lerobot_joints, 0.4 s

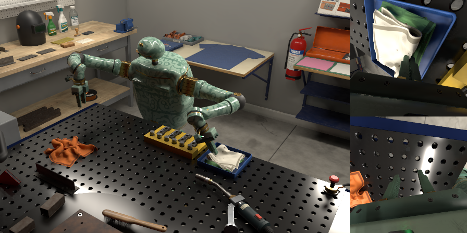R joints 130 50 -98 105 -113 119 -95, 518 -246 116, 0 0 -100, -94 -33 0, 44. L joints 128 86 -109 110 120 -140 75, 423 568 37, -11 50 -86, 0 -86 -51, 3. Torso joints 174. Base. Camera 1786 1235 1026, -74 -49 -47, -56 83 1
{"right_j1.pos": 130.3, "right_j2.pos": 49.9, "right_j3.pos": -97.8, "right_j4.pos": 104.7, "right_j5.pos": -113.1, "right_j6.pos": 118.6, "right_j7.pos": -95.0, "right_grip.pos": 40, "left_j1.pos": 127.8, "left_j2.pos": 86.3, "left_j3.pos": -109.1, "left_j4.pos": 110.1, "left_j5.pos": 119.7, "left_j6.pos": -140.1, "left_j7.pos": 74.8, "left_grip.pos": 3, "t1.pos": 173.5, "forward.pos": 0.0, "left.pos": 0.0, "turn_left.pos": 0.0}

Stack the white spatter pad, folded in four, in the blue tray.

{"right_j1.pos": 130.3, "right_j2.pos": 49.9, "right_j3.pos": -97.7, "right_j4.pos": 104.7, "right_j5.pos": -113.1, "right_j6.pos": 118.6, "right_j7.pos": -95.0, "right_grip.pos": 40, "left_j1.pos": 126.7, "left_j2.pos": 85.9, "left_j3.pos": -109.9, "left_j4.pos": 113.6, "left_j5.pos": 116.6, "left_j6.pos": -142.1, "left_j7.pos": 79.8, "left_grip.pos": 1, "t1.pos": 173.5, "forward.pos": -0.1, "left.pos": -0.3, "turn_left.pos": 0.0}
